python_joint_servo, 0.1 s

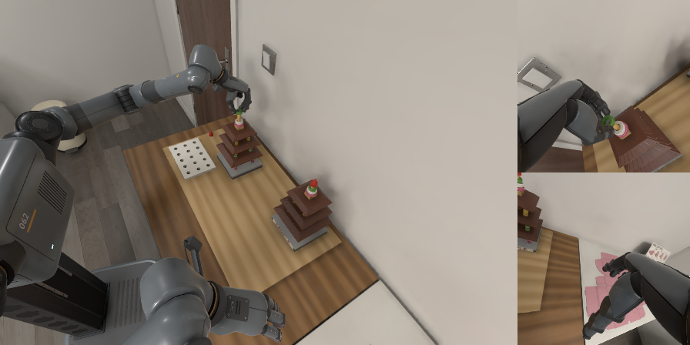R joints 63 96 -43 102 -100 76 -137, 561 -340 1095, 0 -1 -100, 96 -30 0, 96, tips 17 -13 122, 29 106 123, 6 107 125, -18 107 121. L joints 55 58 -26 96 48 -93 46, 673 313 1097, 2 0 -100, -97 -26 -2, 17, tips 17 -27 124, 25 -62 124, 6 -58 124, -13 -42 58. Torso joints 604. Base. Camera 530 -440 1664, 19 61 -77, 97 -24 5
right.servo_j([1.093, 1.682, -0.754, 1.779, -1.740, 1.327, -2.400])
right.gripper.move(0.096)
right.move_thumb(0.017, -0.013, 0.122)
right.move_index(0.029, 0.106, 0.123)
right.move_middle(0.006, 0.107, 0.125)
right.move_ring(-0.018, 0.107, 0.121)
left.servo_j([0.965, 1.010, -0.453, 1.675, 0.846, -1.626, 0.803])
left.gripper.move(0.017)
left.move_thumb(0.017, -0.027, 0.124)
left.move_index(0.025, -0.062, 0.124)
left.move_middle(0.006, -0.058, 0.124)
left.move_ring(-0.013, -0.042, 0.058)
torso.move(0.604)
base.move(0.000, 0.000, 0.000)

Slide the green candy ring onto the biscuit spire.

left.servo_j([0.955, 1.009, -0.454, 1.679, 0.842, -1.619, 0.805])
left.gripper.move(0.002)
left.move_thumb(0.017, -0.033, 0.122)
left.move_index(0.025, -0.059, 0.123)
left.move_middle(0.006, -0.055, 0.123)
left.move_ring(-0.013, -0.042, 0.059)
